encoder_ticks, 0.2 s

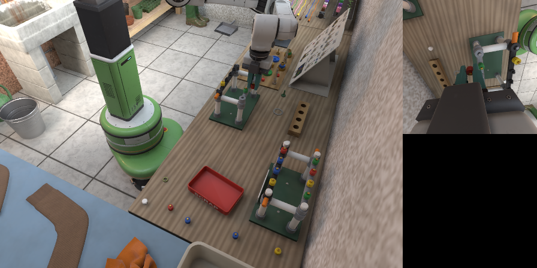R joints -36 81 85 109 -83 -97 17, 721 -137 216, 0 -1 -100, -100 0 0, 17. Torso joints 504. Base. Camera 895 -963 837, -29 61 -74, 90 43 1
1640,2971,3015,3294,1101,942,2245,17,504,0,0,2048

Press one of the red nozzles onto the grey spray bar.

1549,2980,2999,3348,1075,922,2281,0,507,0,0,2048
